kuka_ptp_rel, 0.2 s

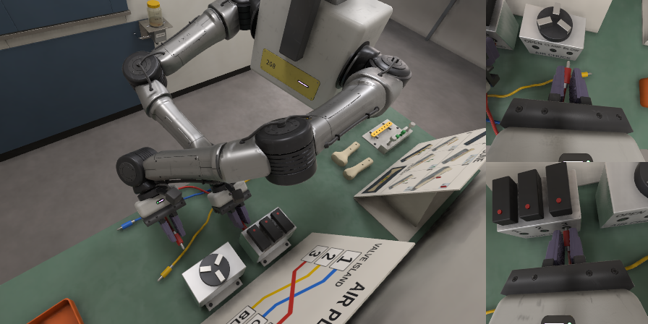R joints 73 11 -98 97 -119 30 14, 456 176 54, 12 77 -62, 99 -16 0, 13. L joints 94 0 -122 66 -103 106 144, 608 100 104, 13 78 -61, 99 -17 0, 13. Torso joints 328. Base. Camera 722 325 714, -50 -34 -80, -67 73 11

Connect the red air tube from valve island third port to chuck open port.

R: PTP_REL {A1 0.01, A2 -1.30, A3 0.25, A4 -1.29, A5 0.35, A6 0.13, A7 -0.18}
R: GRIP(0.0)
L: PTP_REL {A1 0.07, A2 0.18, A3 -0.07, A4 0.14, A5 -0.06, A6 -0.03, A7 -0.04}
L: GRIP(0.0)
